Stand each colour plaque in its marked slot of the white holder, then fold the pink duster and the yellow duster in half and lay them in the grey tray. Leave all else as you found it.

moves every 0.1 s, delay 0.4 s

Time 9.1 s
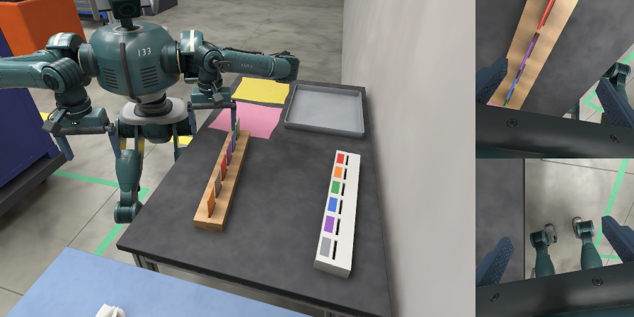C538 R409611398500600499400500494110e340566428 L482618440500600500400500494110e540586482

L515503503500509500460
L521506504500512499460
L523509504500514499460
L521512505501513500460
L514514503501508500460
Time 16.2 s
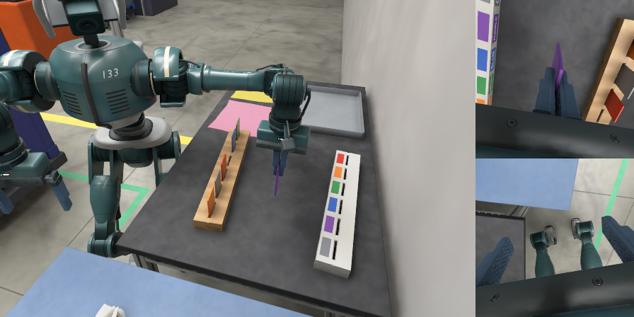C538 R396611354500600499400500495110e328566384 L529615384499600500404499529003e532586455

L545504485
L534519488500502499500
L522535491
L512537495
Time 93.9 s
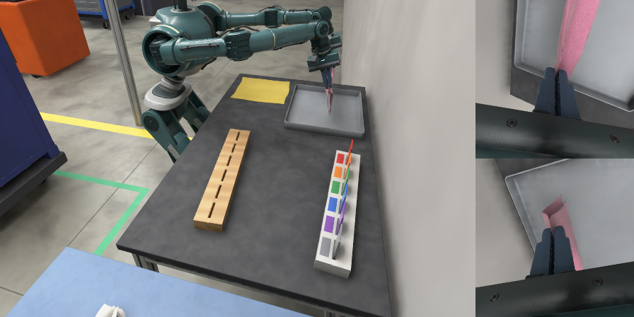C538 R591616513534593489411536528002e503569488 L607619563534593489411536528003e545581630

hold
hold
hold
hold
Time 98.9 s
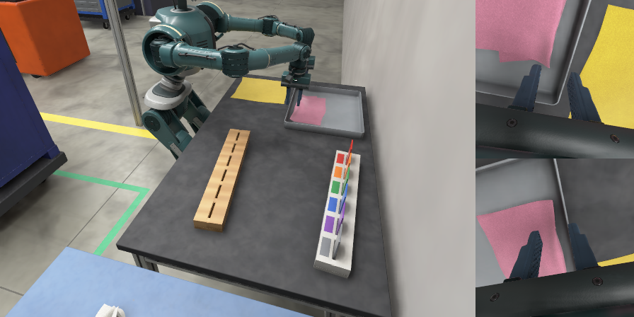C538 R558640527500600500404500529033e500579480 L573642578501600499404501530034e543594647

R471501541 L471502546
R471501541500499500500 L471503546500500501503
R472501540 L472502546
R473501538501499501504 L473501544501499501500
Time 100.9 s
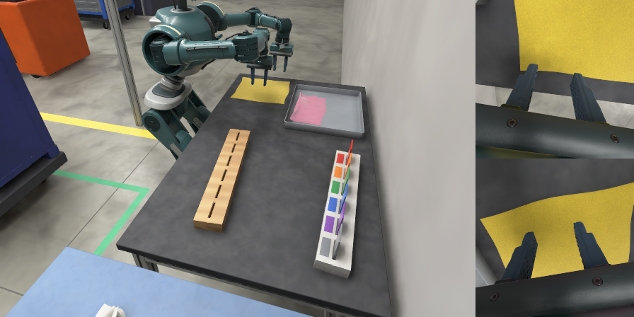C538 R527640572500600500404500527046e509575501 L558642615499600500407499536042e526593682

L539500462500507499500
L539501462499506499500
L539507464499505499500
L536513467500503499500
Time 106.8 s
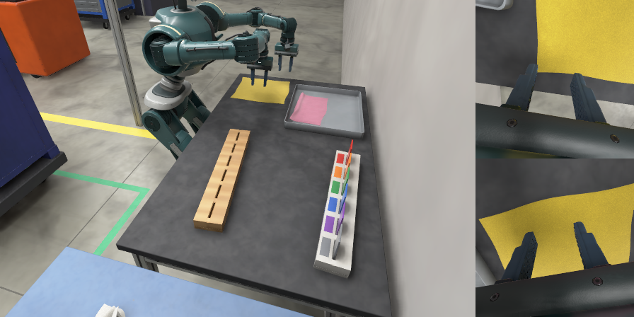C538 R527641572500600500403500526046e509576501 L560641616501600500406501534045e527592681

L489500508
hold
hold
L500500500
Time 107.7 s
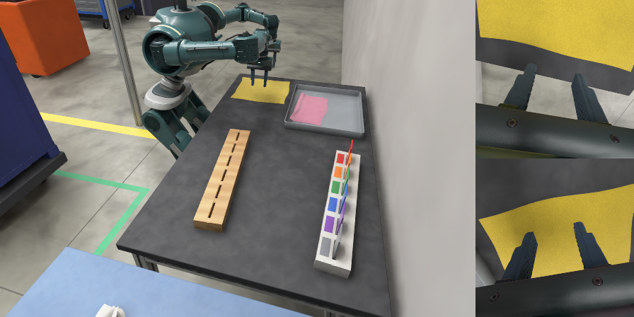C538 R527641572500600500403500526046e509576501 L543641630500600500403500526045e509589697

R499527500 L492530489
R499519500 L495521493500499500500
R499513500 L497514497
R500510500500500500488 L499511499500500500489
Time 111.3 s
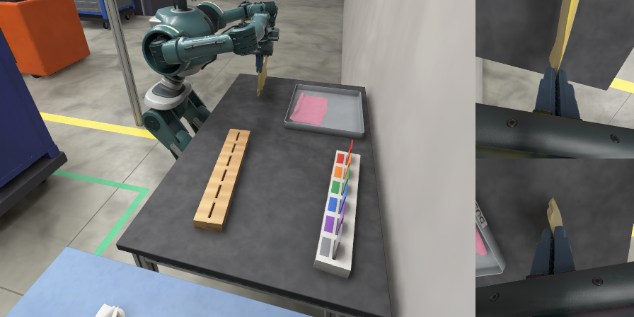C538 R527622571501600501403501523002e507568499 L539624623500600499403500523002e515587693

R539501473498501492500 L542500472498501491500e520499477
R539501473497501491500 L542500472498501491500
R540500473497501491500 L542500472498501491500
R540500472498501491500 L542501472497501491500
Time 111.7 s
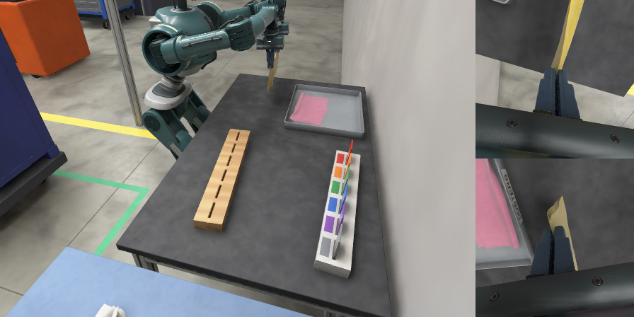C538 R541616562510599498403510524002e504563496 L553617614509600497403509524002e524585685

R540500472498501491500 L542501472497501491500
R539500473498501491500 L542500472498500491500
R540500473498501491500 L542500472498500490500
R540500472498501492500 L542500472498501490500
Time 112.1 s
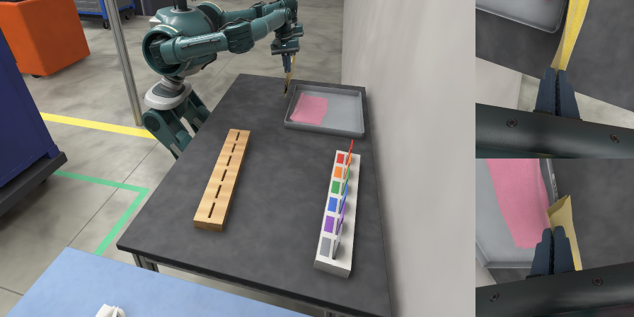C538 R558616550522597494406523525002e503564492 L571617601521598494406522525002e533585673

R540501473498501492500 L542501472497501491500e511499472
R539501473498500491500 L542501472497501491500e509498471
R539500473497500491500 L542500472498501491500e507498470
R540500473497501491500 L542499472498501491500
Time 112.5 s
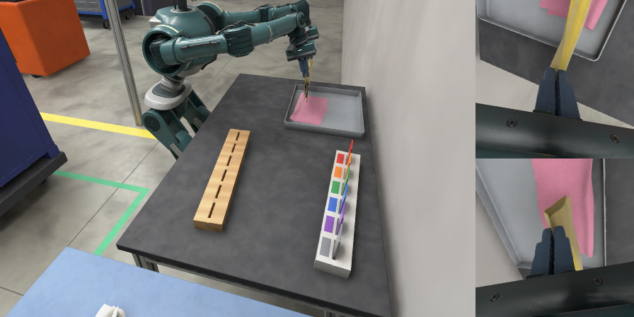C538 R575616537534594491410535526002e503566490 L589617589533594491409534525002e539585661

R540500474498501491500 L543499473498501490500
R538500475498501491500 L541500474498501491500
R531500480498501493500 L532500479498501493500
R521500487499500495500 L522500486499501494500
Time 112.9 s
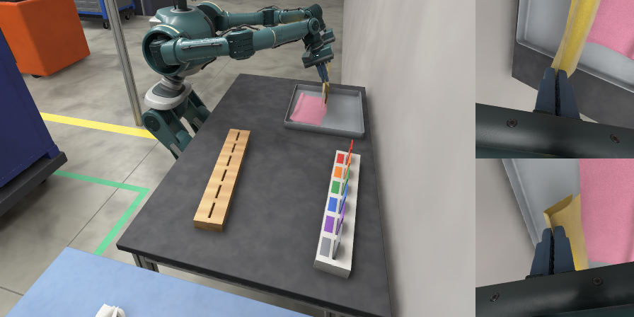C538 R593616525544589487415546525002e504569492 L607618576543589487414545525002e544584648

R511499494 L512500493
hold
hold
hold
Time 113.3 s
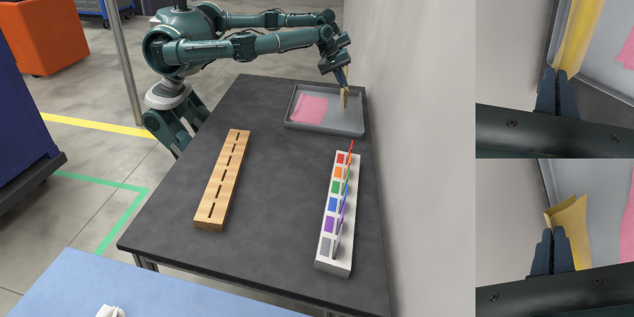C538 R607616514553583484420555525002e507573497 L622618566552584484420555524002e545584632

hold
hold
B502498500
B511493501
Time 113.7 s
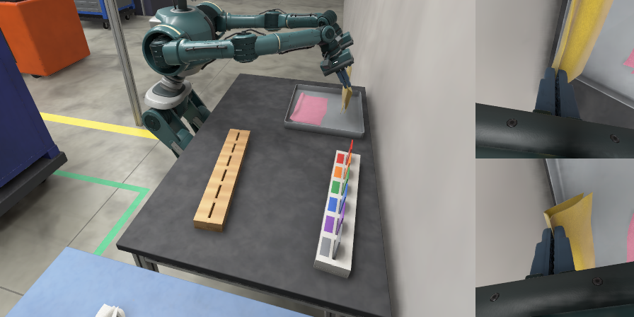C538 R609616514554582484421557524002e508574499 L624618565554583484421556525002e545584629

B522487501
L502502499500500500500 B527484501
B521487501
hold
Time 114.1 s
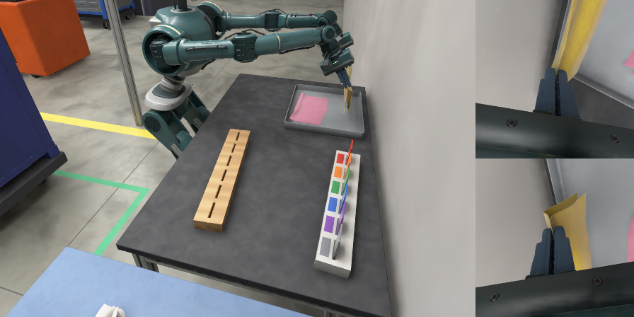C538 R609616513554582484421557524002e508574498 L624618564554582484421557524002e545584629

hold
hold
hold
hold
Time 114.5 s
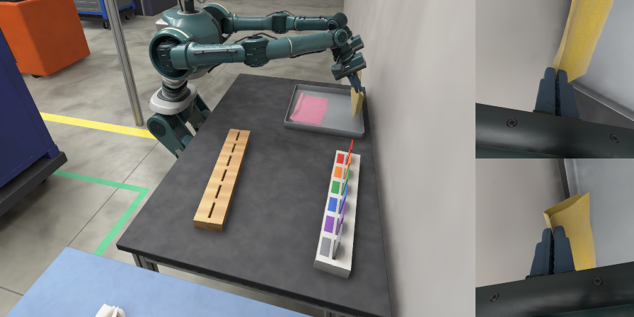C538 R618617505554583485421556524002e516574490 L633618556554583484421556524002e553585621

hold
hold
hold
hold
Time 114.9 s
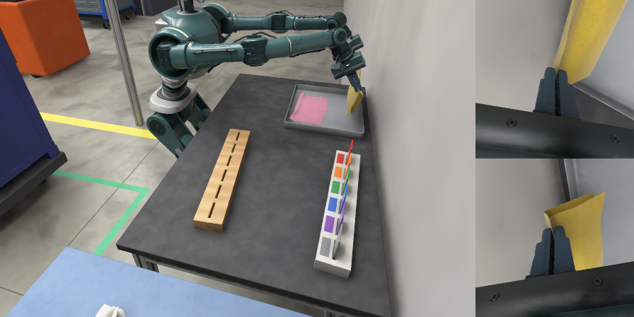C538 R617616506554582484421557524002e516574490 L632618557554582484421557524002e553584621

hold
hold
hold
hold
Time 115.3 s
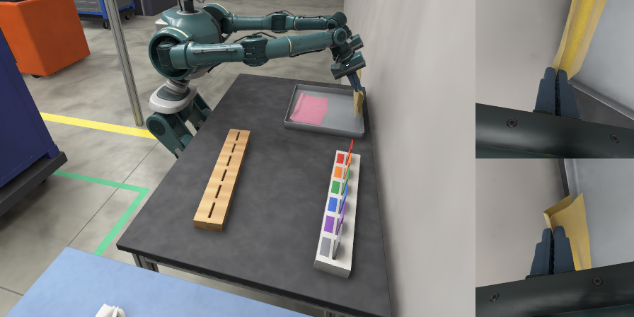C538 R617616506554582484421557524002e516574490 L632618557554582484421557524002e553584621

hold
hold
hold
hold
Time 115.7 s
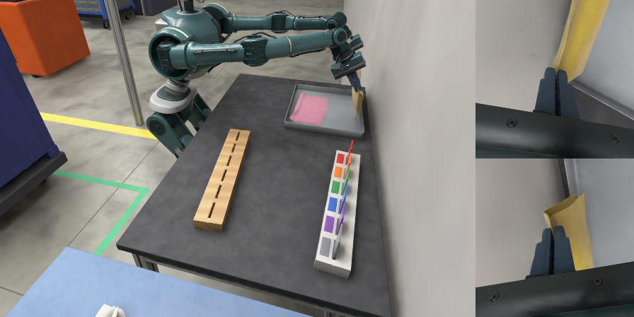C538 R617616506554582484421557524002e516574490 L632618557554582484421557524002e553584621

hold
hold
hold
hold
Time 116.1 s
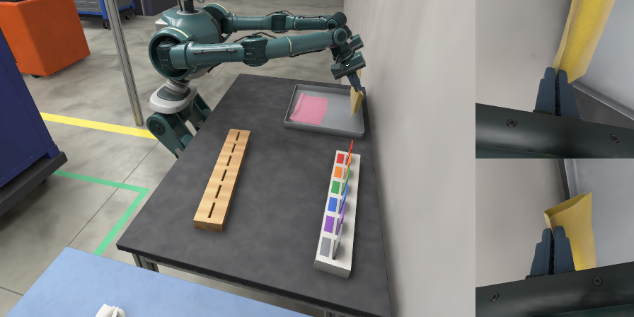C538 R617616506554582484421557524002e516574490 L632618557554582484421557524002e553584621

hold
hold
hold
hold
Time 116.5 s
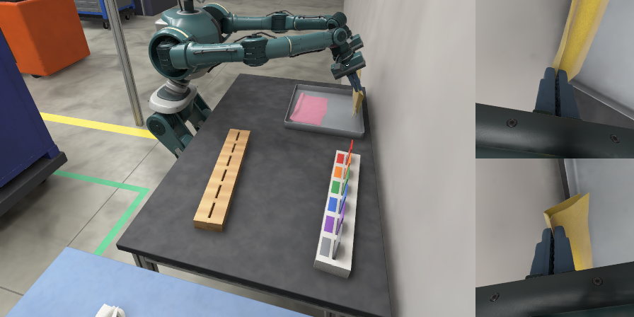C538 R617616506554582484421557524002e516574490 L632618557554582484421557524002e553584621

hold
hold
hold
hold
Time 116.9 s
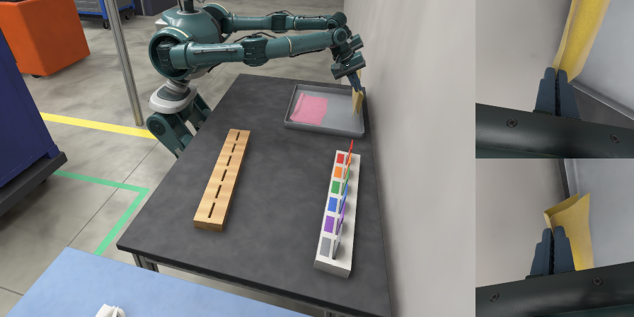C538 R617616506554582484421557524002e516574490 L632618557554582484421557524002e553584621

hold
hold
hold
hold
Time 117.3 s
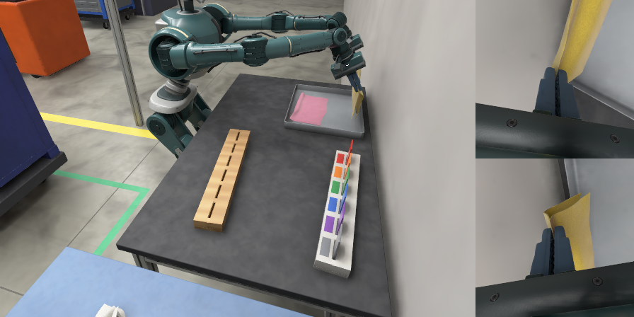C538 R617616506554582484421557524002e516574490 L632618557554582484421557524002e553584621

hold
hold
hold
hold
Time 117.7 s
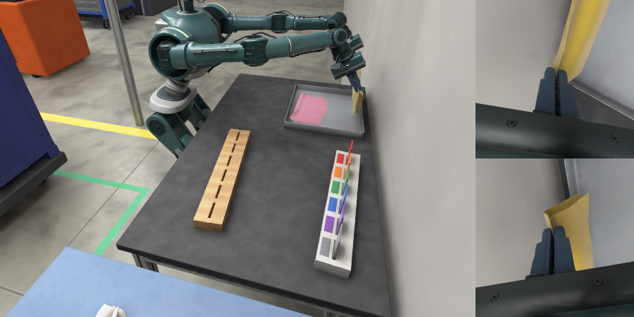C538 R617616506554582484421557524002e516574490 L632618557554582484421557524002e553584621

R500509500 L500509500
R501519500500500499500 L502519500500500499500
R506526498499500496500 L507526498499500496500
R509528498498500494500 L509528497498500494500
R506525499 L505524499
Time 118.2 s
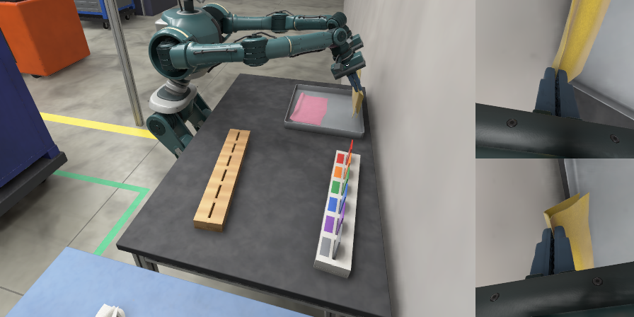C538 R617616506554582484421557524002e516574490 L632618557554582484421557524002e553584621

R499519501500500500500 L499519501500500500500
R489513503502500506500 L489515503502500506500
R481512505504500512500 L481512505503500512500
R478512506504500514500 L478512506504500514500
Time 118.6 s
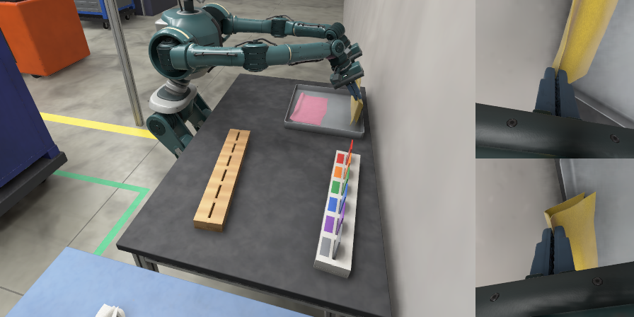C538 R619626505558579483424561523002e516579489 L634628556558580483424561523002e553590622

R478513507504500514500 L479513506504500514500
R478516507504500514500 L479516506504500514500
R478519506504500513500 L479519506504500513500
R479522506503500512500 L479523506504500512500
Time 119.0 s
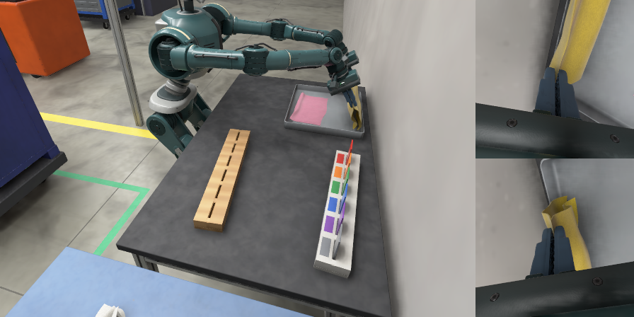C538 R615633506552584485419554525002e516582489 L630635557551584485419554525002e552593623

R480525506503500512500 L480525506504500512500
R480525506503500511500 L481526506503500511500
R480525505503500511500 L481526506503500511500e498507500
R483521504503500509500 L484522505503500509500
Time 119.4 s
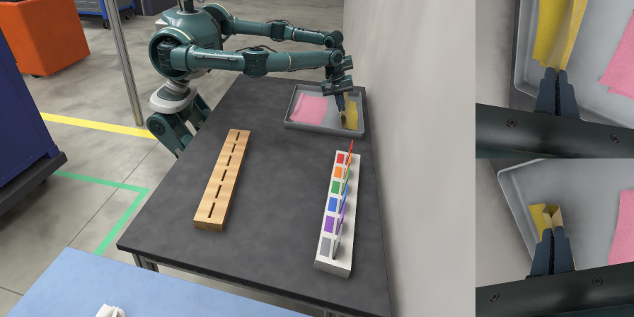C538 R606640509534594491410535527002e517584489 L621642560533594490410535527002e552594622

R488517503502500507522 L488516503502500507522
R493509501501500504500 L493509502501500504500
hold
R500500500
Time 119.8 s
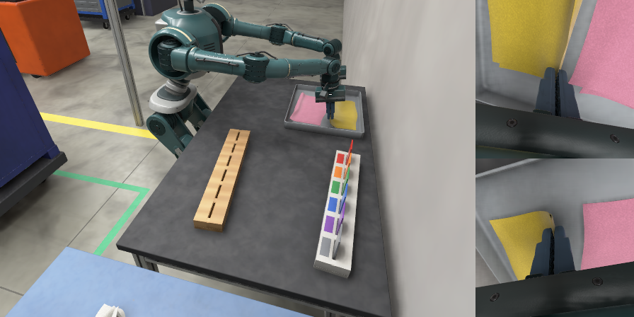C538 R597651512517598495406518529002e517589490 L612653563517598495406518529002e552598621

hold
hold
hold
hold
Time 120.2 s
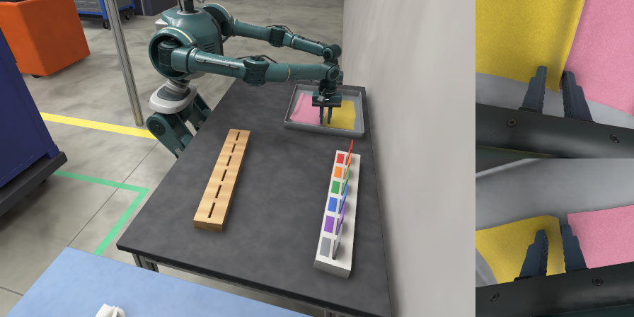C538 R593656513511599497405511529023e517591491 L609658564511599497405511529024e551600621

hold
R500493500500500500503 L500493500500500500503
R500484500500500500507 L500484500500500500507
R499472500 L499472501
R497465499500500500517 L497464503500500500517
R488464496 L491463510
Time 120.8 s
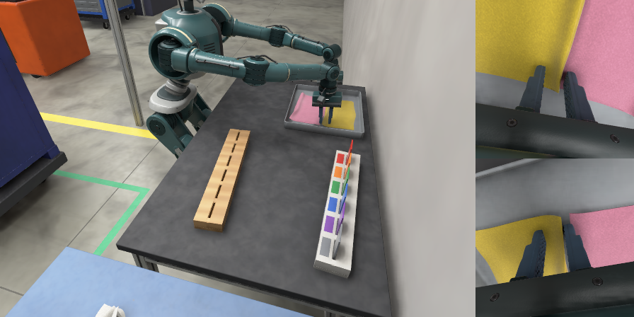C538 R593656513511599497405511529024e517591491 L609657564511599497405511529024e551600621

R479467493500500501527 L486466518500500500527
R473469490 L482469523
R470472489500500500529 L480472525501500501529e497489531
R469474489 L479473526e495487532
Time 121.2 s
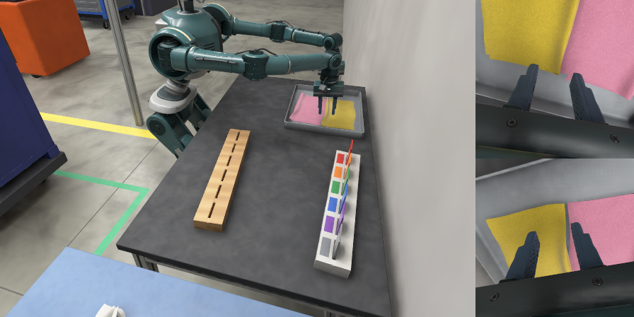C538 R592643512511599497405512529044e516586489 L608644565511599496405511529045e552595622

R468475489500500501528 L479473526500500501528
R469476489 L480475526
R472477490500500501517 L481476523500500501517
R478482492 L485482518
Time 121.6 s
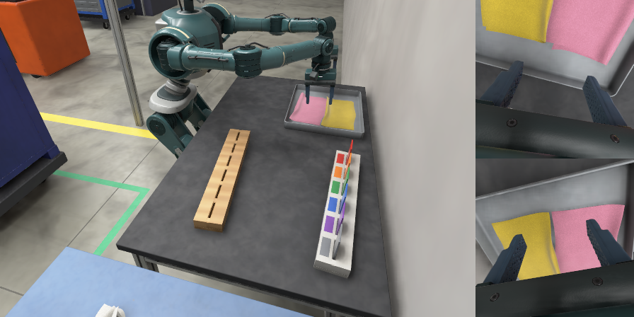C538 R580630508511599497405512529079e510577475 L600631575511599497405511529080e552591635

R486488495 L491488512
R494495498 L496495506
hold
L500500500500500500500
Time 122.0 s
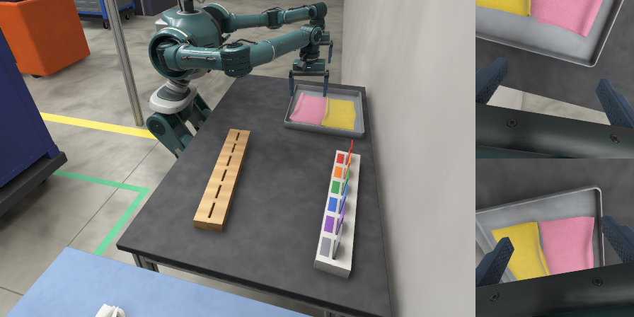C538 R567619504511599497405511529110e501572464 L591620585511599497405511529110e549586648

hold
hold
hold
hold
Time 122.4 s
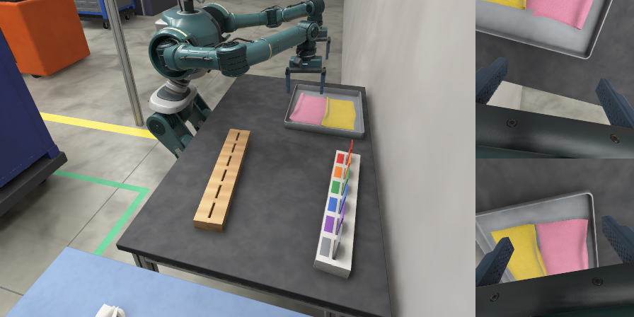C538 R565617503511599497405511529110e499571461 L590617588510599497405511529110e548585651

hold
hold
hold
hold
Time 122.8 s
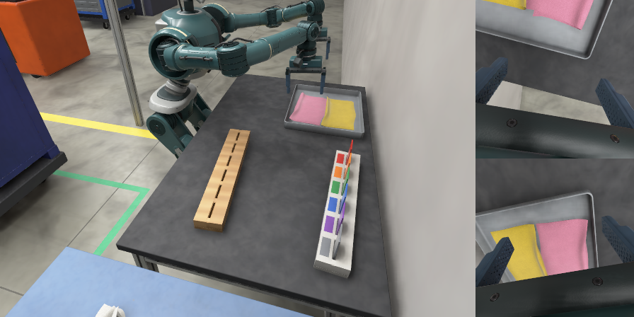C538 R565617503510599497405511529110e499571461 L590617588510599497405511529110e548585651

hold
hold
hold
hold
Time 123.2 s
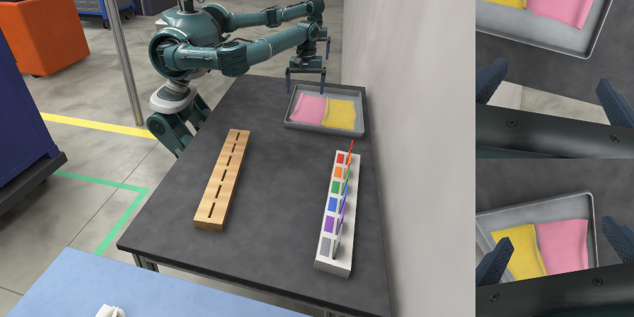C538 R565617503510599497405511529110e499571461 L590617588510599497405511529110e548585651

done
